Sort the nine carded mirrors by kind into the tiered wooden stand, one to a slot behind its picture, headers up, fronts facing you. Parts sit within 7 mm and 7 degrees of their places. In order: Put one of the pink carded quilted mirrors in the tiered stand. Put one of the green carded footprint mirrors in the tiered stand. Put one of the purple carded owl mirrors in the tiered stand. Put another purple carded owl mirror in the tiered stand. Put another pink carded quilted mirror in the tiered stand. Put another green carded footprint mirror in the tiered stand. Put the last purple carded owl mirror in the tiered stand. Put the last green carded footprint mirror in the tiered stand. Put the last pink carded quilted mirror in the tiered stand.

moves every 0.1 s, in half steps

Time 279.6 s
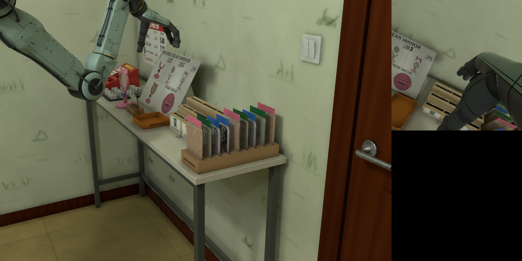C519 R463567672499596527587488547115t519487648i527625649m505626650r484626645e410589603

hold
hold
Ri501500500m501500500r500488501
Ri502500500m502500500r500451492
Ri503500500m502500500r502431465
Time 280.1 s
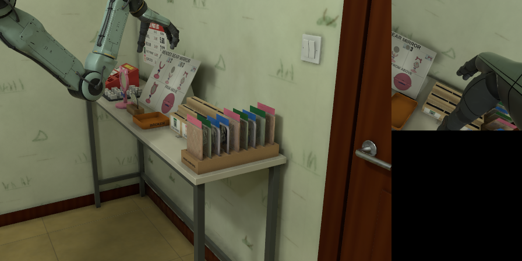C519 R463567672499596527587488547115t519487648i529625649m507626650r483589642e410589603

Rm502500500r503443438
Rr504475447
hold
Rr500500492
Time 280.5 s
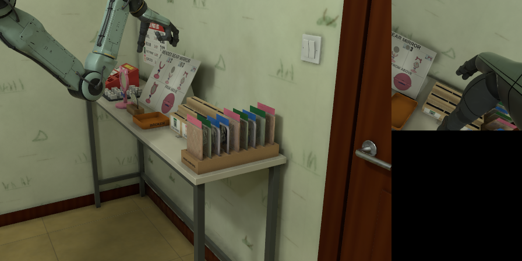C519 R463567672499596527587488547115t519487647i530625649m508626650r487548581e410589603

hold
hold
Re498498496
R500502500e494496492
Re492494490
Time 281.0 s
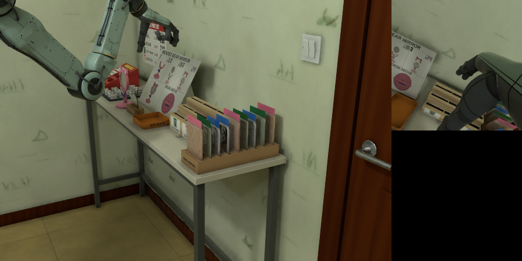C519 R463567672499596527587488547115t519487647i530625649m508626650r487548580e410588603

Re490492486
Re488488484
Re486486482
Re484484480
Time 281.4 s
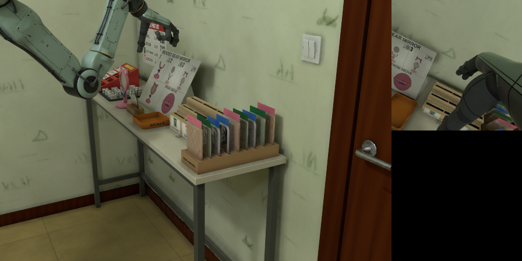C519 R463567672499596527587488547115t519487647i530625649m508626650r487548580e407586600

Re484482478
Re482480478
Re482480478
Re484478478
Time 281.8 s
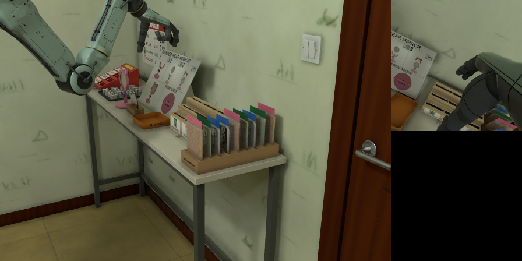C519 R463567672499596527587488547115t519487647i530625649m508626650r487548580e404581595

Re484478480
Re484478480
Re486480482
Re488482486
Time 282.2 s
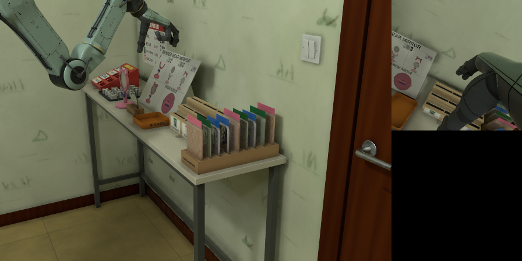C519 R463567672499596527587488547115t519487647i530625649m508626650r487548580e400576591

R500498500e490484488
Re492486490
hold
Re496494496
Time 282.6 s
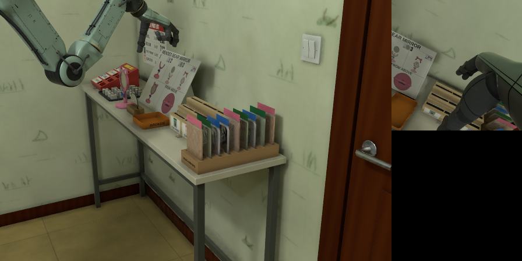C519 R463567672499596527587488547115t519487647i530625649m508626650r487548580e399573589

hold
hold
hold
hold
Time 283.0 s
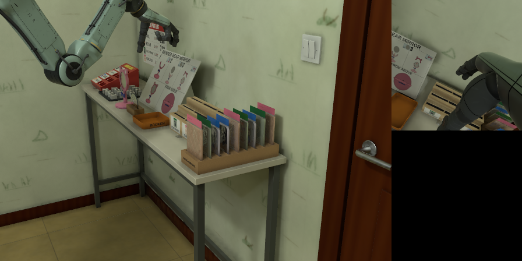C519 R463567672499596527587488547115t519487647i530625649m508626650r487548580e398573589

R504500474496500488500t500502501i500495501m500498500
R507504444492502474500t500506501i500492501m500494500
R506508414485502462500t500509501i500490500m500491500
R508510394479502454500t500511501i500490500m500490500
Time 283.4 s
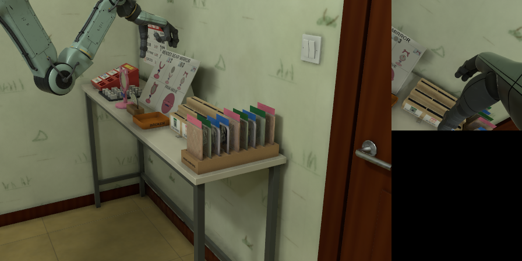C519 R466568658520596519583473548103t519494648i530614650m508618650r487548580e392578581

R510512386475504454500i500490500m500490500
R512514384473506456500t500506500i500490500m500490500
R512516382471506463500t500503498i500490500m500489500
R512516380469506471500t500503498i500490500m500489500
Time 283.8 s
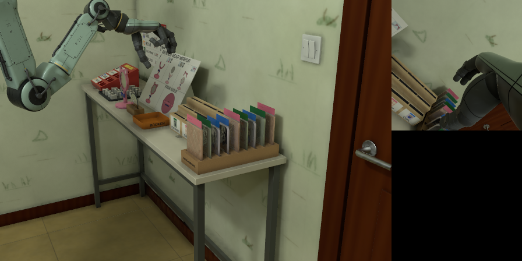C519 R469571631549587499575459552081t520503649i530601650m508604650r487548580e378585564

R512516380470508477500t500506500i500490500m500489500
R510516380470508483500t500509500i500489500m500490500
R508516380470510489500t500510500i500489500m500490500
R508518382472512494500t500511500i500489500m500489500
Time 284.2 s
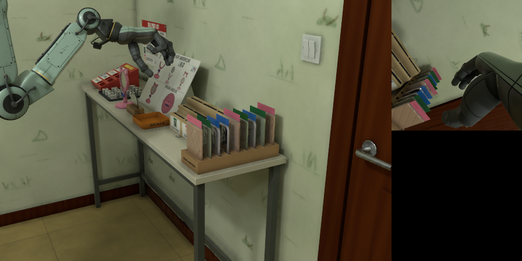C519 R472574604558579478573462556056t520513649i530587650m508591650r487548580e367587550

R508520382474514500500t500511500i500495500m500490500
R506520380476516504500t500511500i500497500m500495500
R504520378478516508500t500511500m500497500
R502520380480516510500t500502499i500497499m500498499
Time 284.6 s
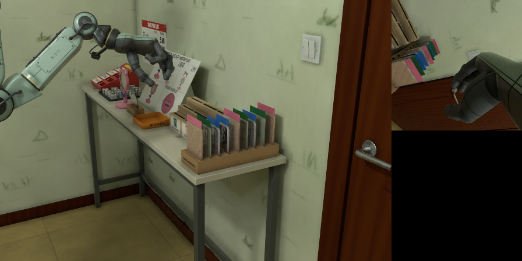C519 R473578577551576459581475554036t520527649i530582650m508583650r487548580e359587545

R500520380484518512500t501510498i500493498m500493498r500501497
R498522380486518514500t500502500i501500500m500499500r500501500
R494522378488518514500t499503501i500503501m500502501r500500501
R490522380488518514500t500505499i500499500m500499500r500499500
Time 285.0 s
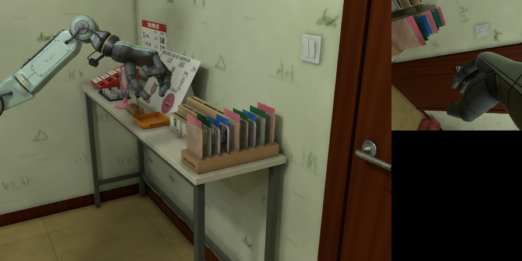C519 R471583550537576447589488545031t520530649i531581650m508581650r487549579e354587546

R484524380490520512500t500501500i500501500m500501500r500500501
R478526380494520510500t500499500
R474526386496518508500r500500501
R470528393496516506500
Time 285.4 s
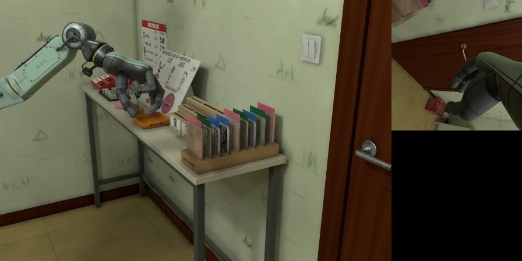C519 R465588524525576440594496533031t520531648i531581650m508581649r487549580e350586549

R466528397498516504500
R462528401500518500500
R460528405500518498500
R458530407500518498500
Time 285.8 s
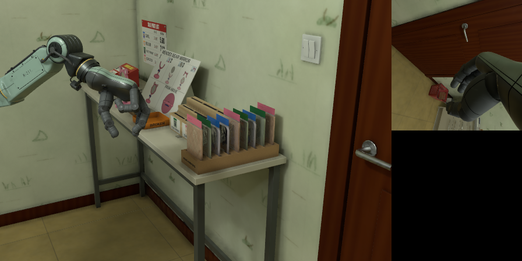C519 R457594502517576438598496522031t520531648i531581650m508582649r487548580e346585555

R456530409502518498500
R454528411504518498500
R457528417504518496500
R465524433504514496500
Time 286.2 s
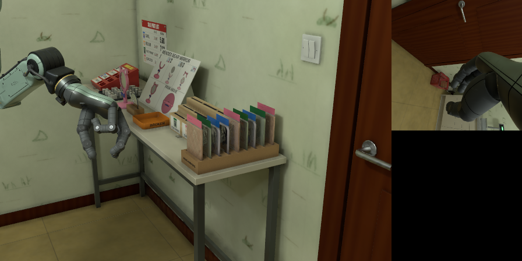C519 R447601484511578439599493509031t520531648i531581650m508582649r487548580e347585562

R473518452502510498500
R486508474
hold
hold
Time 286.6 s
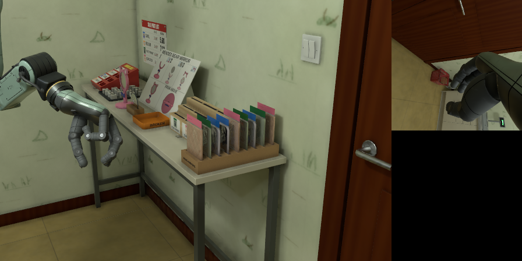C519 R444602479510578439599492506031t520531648i531581650m508582649r487548580e349585564

hold
B500500502
B500500509
B500500519
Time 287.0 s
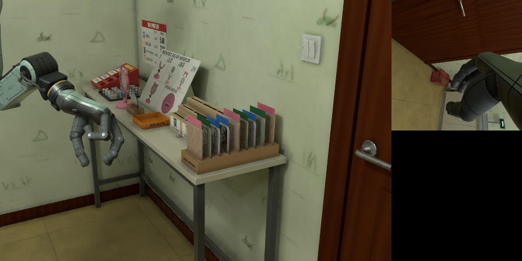C519 R445602481511578439599492508031t520531648i531581650m508582649r487548580e348585564

B500500529
R500500502 B500500538
B500500546
R500500502 B500500552
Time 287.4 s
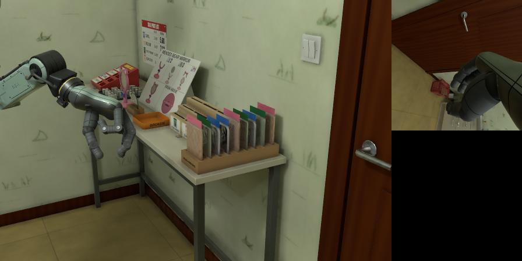C519 R451602493518578441598492520031t520531648i531581650m508582649r487548580e345585564

B500500557
B500500562
B500500564
B500500564
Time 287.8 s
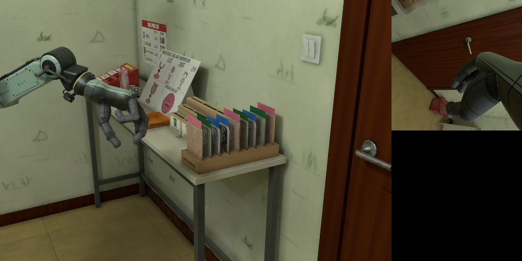C519 R458602514529578445592492538031t520531648i531581650m508582649r487548580e340585563

B500500562
B500500559
B500500555
B500500549
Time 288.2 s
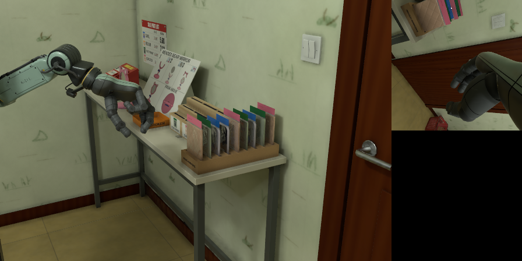C519 R460602533538578451584492554031t520531648i531581650m508582649r487548580e336585561

B500500542
B500500534
B500500525
B500500515
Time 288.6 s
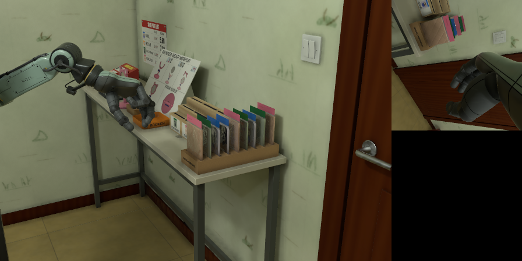C519 R460602544543578455579492561031t520531648i531581650m508582649r487548580e334585559

R502500498
B506500500
B515500497
B524500495
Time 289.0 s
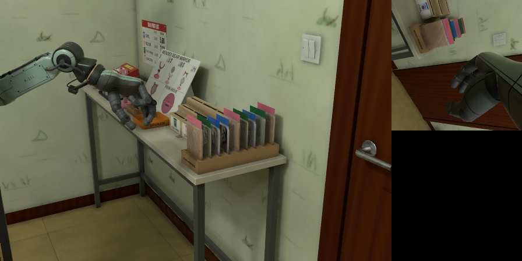C519 R461602547543579456578492561031t520531648i531581650m508582649r487548580e335585562

B533500493
B542500492
B548500491
B553499490
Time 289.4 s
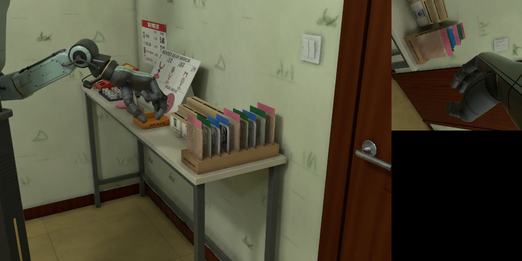C519 R469602563542578454580492560031t520531648i531581650m508582649r487548580e341585578

B557499490
B559499491
B560500491
B559500491
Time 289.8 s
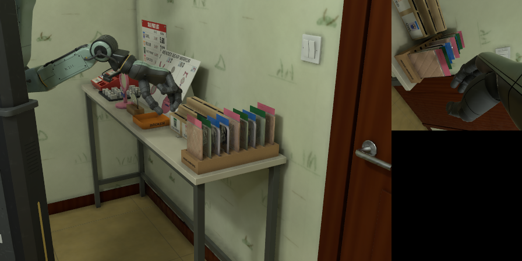C519 R479602584541578453582492557031t520531648i531581650m508582649r487548580e352585602

B556499490
B551499490
B545500493
B538500495
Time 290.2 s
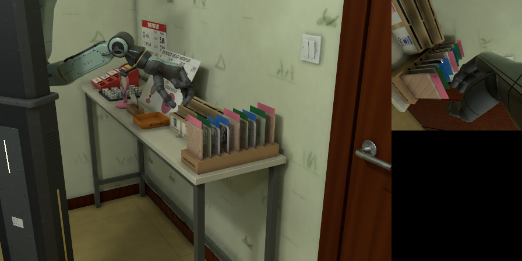C519 R488602600539578452583492555031t520531648i531581650m508582649r487548580e362585624

B530500494
B521500496
B511500498
hold
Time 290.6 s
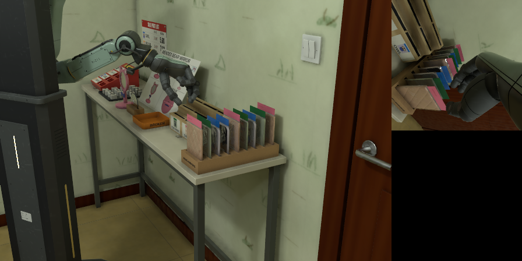C519 R492602606539578451584492554031t520531648i531581650m508582649r487548580e367585632

hold
hold
hold
hold
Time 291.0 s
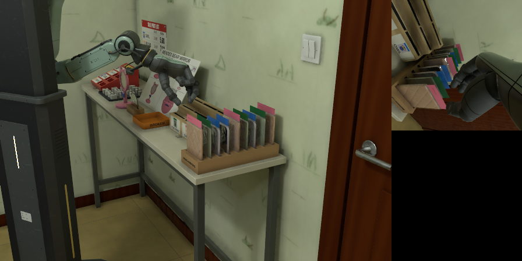C519 R491602606539578452584492554031t520531648i531581650m508582649r487548580e367585632

hold
hold
hold
R512514500t500503500i500497500m500497500
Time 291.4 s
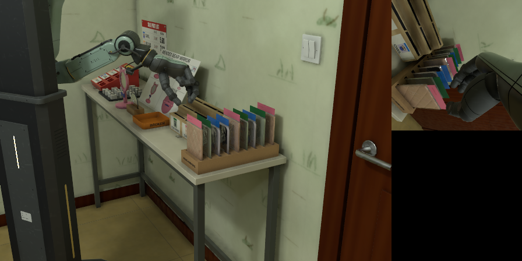C519 R491602606539578452584492554031t520531648i531581650m508581649r487548580e367585632

R524530500500502500500t500504500i500496500m500496500
R522536500t500504500i500496500m500496500
R514536500t500503500i500496500m500496500
R506538496t500503500i500496500m500496500
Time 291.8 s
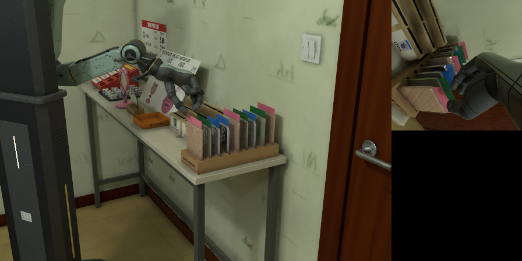C519 R496611606538578451584492553021t520536648i531576650m508576650r487548580e368585632

R504540494t500503500i500496500m500496500
R504538494t500503500i500496500m500496500
R506534496t500503500i500496500m500496500
R504520498t499503500i500495500m500496500
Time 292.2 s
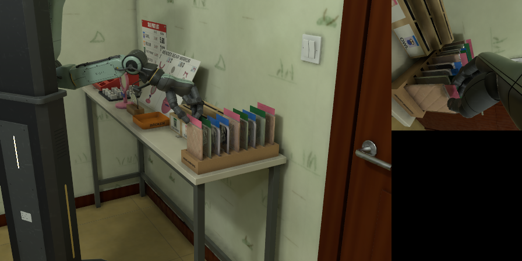C519 R497618604538578451584492553012t520539648i531571650m508571650r487548580e368585632

R500506500t499503500i500495500m500496500
Rt500503500i500495500m500496500
Rt500504500i500495500m500495500
Rt500504500i500495500m500495500
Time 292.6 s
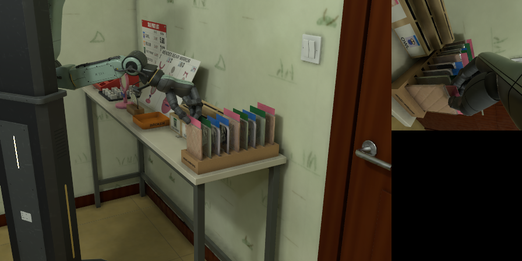C519 R496619604538578451584492553002t519543648i531565650m508565650r487548580e368585632

Rt500504500m500496500
R502498500t500501500i499499500m501500500
R500484500t501509497i498495498m500497498r500500498
R500466500t502519492i497490495m499492495r500500496
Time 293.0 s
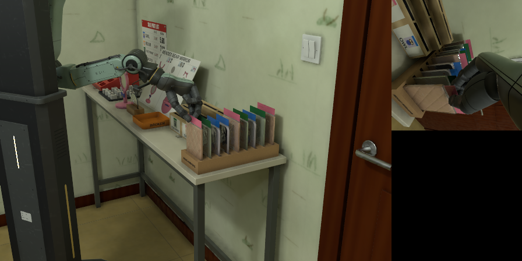C519 R497616604538578451584492553000t520546648i530563650m508563649r487548579e368585632

R500450500t502521492i498489495m499491495
R500442502t502518493i498490496r500500496
R494444516500502500500t502521492i497489496m499490495r500500497
R487452534500506502500t503524490i497488495m498489494r500500497
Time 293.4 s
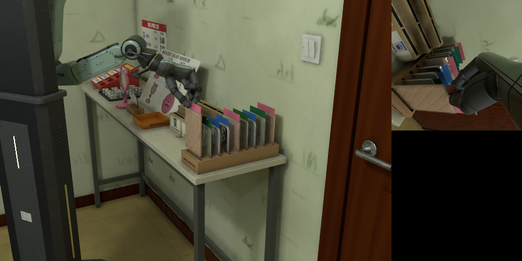C519 R496604607538578451585492552000t520547648i530562650m509562649r487548574e370586631

R479464554500506502500t503526488i497486493m498488493r500500497
R473474568500506502500r500501497
R473480576500506504500t503527488i496486494m499487493r500501497
R481486578502504504500r500501497
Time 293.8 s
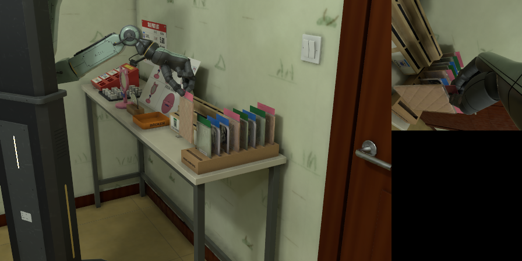C519 R490599622534579449587494548000t519547647i530562650m508562649r487549570e367585626

R487490580502504504500
R495492584r500501498
R504492592500498498500
R510496600500494496500r499502499
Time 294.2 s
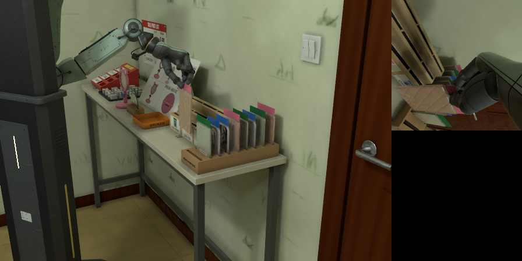C519 R490597641534579449588493548000t519547647i529562650m508562649r487551568e372586621

R514498608502492496500
R516500610502492498500
R514504602
R512508588500496500500
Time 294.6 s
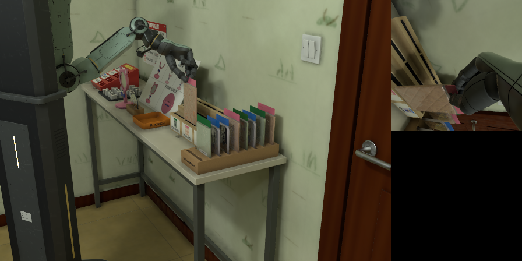C519 R493597664537578450585492551000t519547647i529562650m508562649r486552567e385587625

R507508564
R503506538502496500500
R500502516
hold
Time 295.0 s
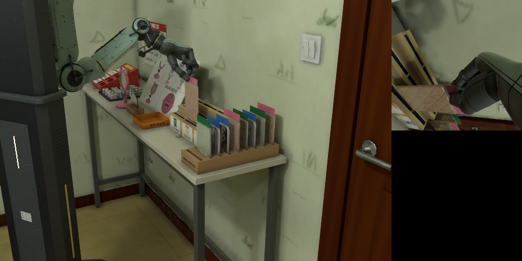C519 R494599672538578451585492553000t519547647i529562650m508562649r486552567e389587628

hold
Rt502527489r500498503
hold
Rr500497502
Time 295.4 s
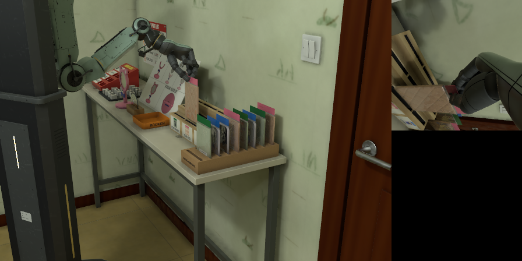C519 R494599672538579451584492553000t519548648i529562650m508562649r486550570e389587628

Ri498485493r500497502
hold
Rr501497502
Rt503527488r501497502
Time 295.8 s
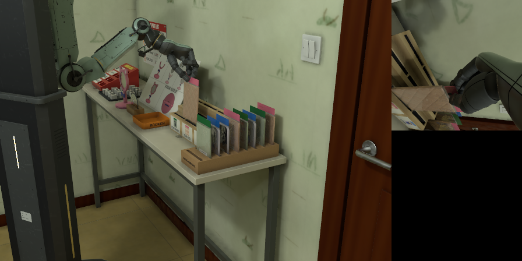C519 R494599672538579452584492553000t519547648i532561649m508563649r486546572e389587628

hold
hold
R500502500500504496500
R500504500500508494500
R500504500498508494500
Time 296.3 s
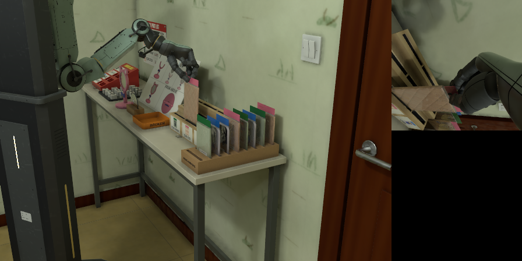C519 R494599672539578450586490550000t519547648i532561649m508563649r487545573e389587628

R502504500498506494500
hold
R500502500500502498500
R498502500
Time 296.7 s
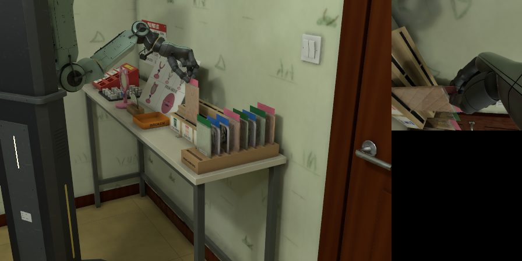C519 R494600671539576448587487548000t519547648i532561649m508563649r487545573e388587628

R498504500
R500506502
R500506502
R500508500
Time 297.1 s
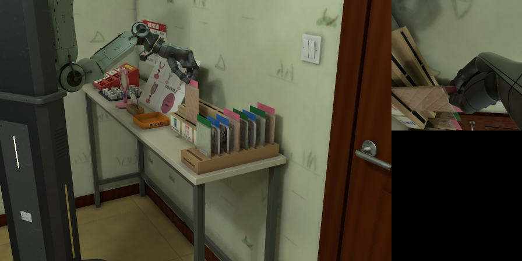C519 R494601672539576448587487548000t519547648i532561649m508563649r487545573e388587627

R500514498
R500520498
R500522500
R500526500
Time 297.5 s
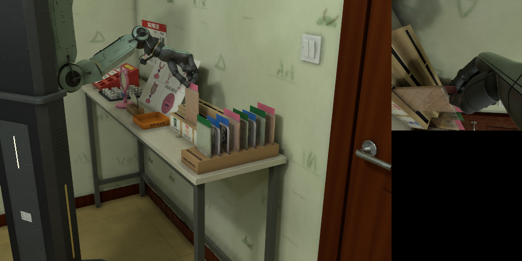C519 R494605672539576448587487548000t519547648i532561649m508563649r487545573e387587626

R500530500
R500528500
R498526500
R498516500
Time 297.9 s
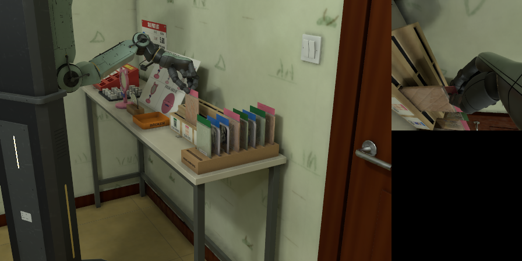C519 R494611671539576448587487548000t519547648i532561649m508563649r487545573e386587625

hold
R500500500
hold
Rt502521492i496490496m499490495r500498502
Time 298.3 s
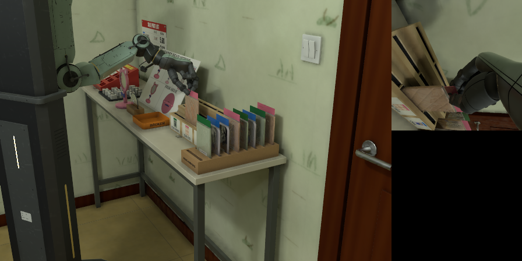C519 R494612671539576448587487548000t519547648i532561649m508563649r487544573e386587625

R500500500t501507498i499496499m500496499r500499501
R500502500t500499500i501500500m500500499r500501499
Ri500500499m500500499
R500500500i500501499m500501499
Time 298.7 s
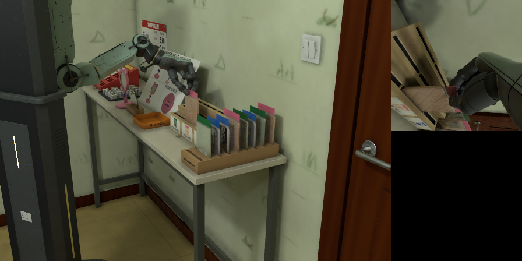C519 R494612672539576448587487548000t519545648i533562649m508564649r487545573e386587625

R500498500t500500499m500501500
R500492502t500498499i500503500m500503500
R498472504t500493500i500510500m500508500r500501502
R496454506500502502500t500490501i500513501m500511501r500502504
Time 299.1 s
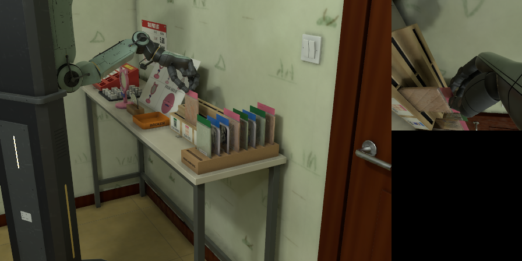C519 R494608672539576448587487548010t519540648i533569649m508570649r487545574e386587625

R498452492500512506500t501490501i499512501m500511501r500502505
R502460472498524510500t501495501i498507501r500502504
R507476448500538516500
R513492430506552522500
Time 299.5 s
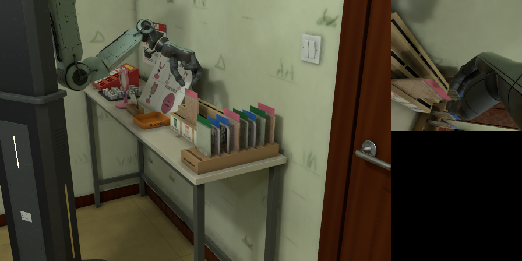C519 R493601664520580443596496527026t520533649i531578650m508579650r487548579e393587631

R519506418514558526500r500501501
R523514416520560526500
R523518420528560522500
R523520426536560517500
